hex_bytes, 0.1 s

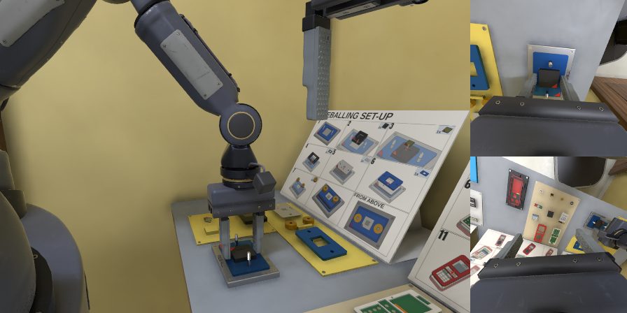R 113 0 191, 0 100 0, -67 0 75, 110. L 7 249 442, 0 100 -1, -95 0 -30, 49. Base. Camera 1078, 0 18 98, 100 2 0

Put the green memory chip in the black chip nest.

8008008008008008000008067FE7D8800800800809800800800
